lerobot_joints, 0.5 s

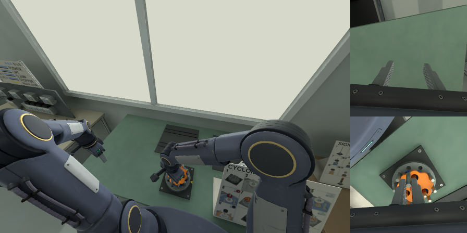R joints -47 44 8 108 -24 47 103, 287 99 142, 0 0 -100, 50 86 0, 11. L joints 23 7 -27 107 -13 51 -58, 278 501 181, 0 0 -100, 26 97 0, 60. Torso joints 589. Base. Camera 54 24 762, 73 19 -65, 25 -97 0
{"right_j1.pos": -47.5, "right_j2.pos": 44.0, "right_j3.pos": 7.9, "right_j4.pos": 108.3, "right_j5.pos": -23.8, "right_j6.pos": 47.0, "right_j7.pos": 103.3, "right_grip.pos": 10, "left_j1.pos": 23.1, "left_j2.pos": 7.0, "left_j3.pos": -27.0, "left_j4.pos": 107.5, "left_j5.pos": -12.6, "left_j6.pos": 51.3, "left_j7.pos": -57.9, "left_grip.pos": 54, "t1.pos": 589.4, "forward.pos": 0.0, "left.pos": 0.0, "turn_left.pos": 0.0}

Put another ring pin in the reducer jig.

{"right_j1.pos": -47.7, "right_j2.pos": 45.5, "right_j3.pos": 7.2, "right_j4.pos": 108.9, "right_j5.pos": -24.5, "right_j6.pos": 44.6, "right_j7.pos": 103.9, "right_grip.pos": 0, "left_j1.pos": 23.1, "left_j2.pos": 7.0, "left_j3.pos": -27.0, "left_j4.pos": 107.5, "left_j5.pos": -12.5, "left_j6.pos": 51.3, "left_j7.pos": -57.9, "left_grip.pos": 54, "t1.pos": 589.5, "forward.pos": 0.1, "left.pos": 0.1, "turn_left.pos": 0.0}
